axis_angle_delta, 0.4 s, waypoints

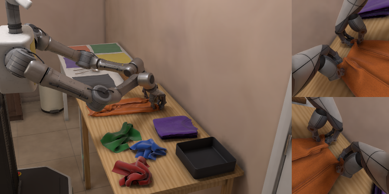R 790 -12 796, -6 -3 -100, 90 44 -7, 11, tips 17 41 130, 24 67 133, 7 70 134, -11 70 131. L 782 105 796, -6 3 -100, -90 43 7, 11, tips 17 -42 130, 24 -68 133, 7 -70 133, -12 -70 132. Base. Camera 280 -1733 1747, 23 87 -44, 97 -23 4

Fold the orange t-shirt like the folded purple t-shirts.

right position: -0.4 -0.2 -0.1; rotation: -0.35 0.89 -0.29 0.1; gripper: 0.0; thumb: -0.1 0.7 -0.1; index: 0.0 -0.7 0.0; middle: 0.0 -0.6 0.0; ring: 0.0 -0.6 0.0
left position: -0.3 0.1 0.0; rotation: 0.45 0.85 -0.26 0.1; gripper: 0.0; thumb: -0.1 -0.5 0.0; index: 0.0 0.5 0.0; middle: 0.0 0.5 0.0; ring: 0.0 0.5 0.0
base: 0.0 0.0 0.0
